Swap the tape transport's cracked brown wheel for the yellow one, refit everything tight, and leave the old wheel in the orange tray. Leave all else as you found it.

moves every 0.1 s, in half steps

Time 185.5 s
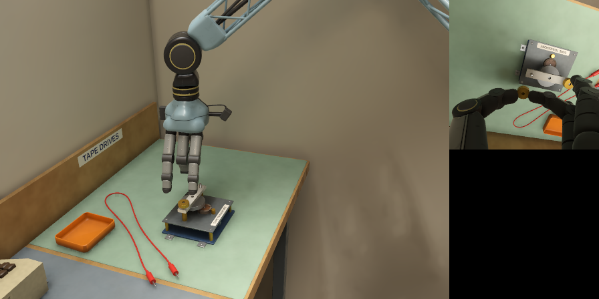C526 R477621483500600497472497404017t500477658i530597675m500518660r470596676e573488483

R483500517500608500500e478486465
R484500515500606500500i500498501r500499500e479484461
R486498514501604502500e478486459
R487500516501604502500i500498500e478486459
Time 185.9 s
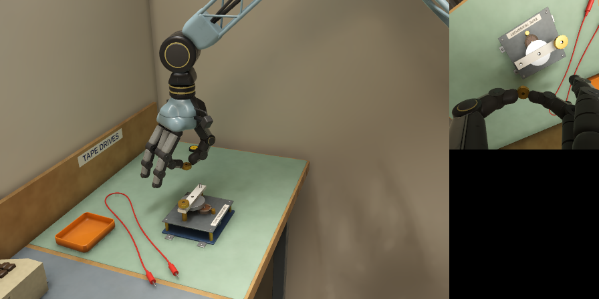C526 R474622487497600498415496448017t500477658i530595676m500518660r470594676e569485476

R487500516501604502500
R487500516501604502500
R489500515503604501500
R487498516503602501500
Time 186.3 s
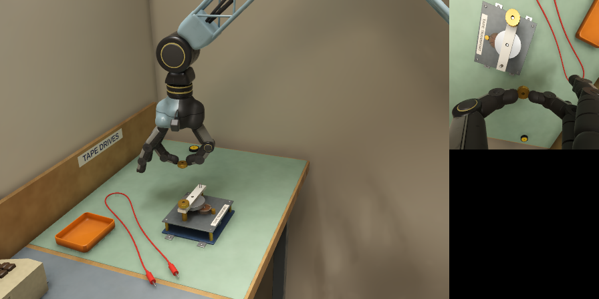C526 R471622490496600501402495518017t500477658i530595676m500518660r470594676e564483467

R487498516503602501500
R487500518503604501500
R489500515503604501500
R486498514503602501500e469506458
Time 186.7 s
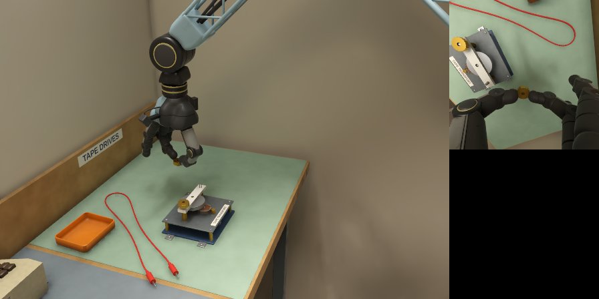C526 R469622493497600504438495579017t500477658i530595676m500518660r470594676e557483457

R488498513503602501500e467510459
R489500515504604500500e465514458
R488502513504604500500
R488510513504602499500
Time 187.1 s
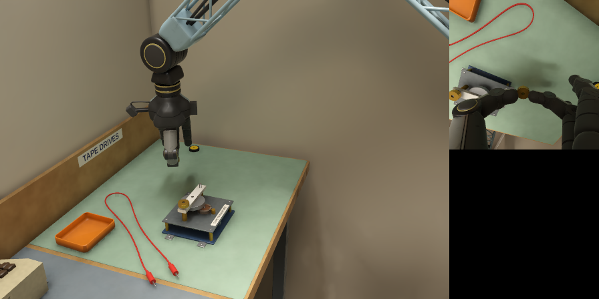C526 R466622496500600507506493600017t500477658i530595676m500518660r470594676e550485449

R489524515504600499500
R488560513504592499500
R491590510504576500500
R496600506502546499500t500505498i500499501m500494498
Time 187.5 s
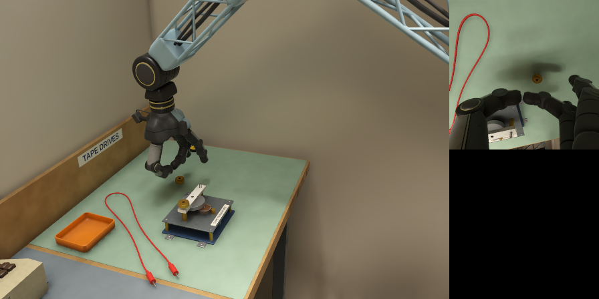C526 R464635498505600506561492579000t500484655i530595676m500507655r470594676e540496444

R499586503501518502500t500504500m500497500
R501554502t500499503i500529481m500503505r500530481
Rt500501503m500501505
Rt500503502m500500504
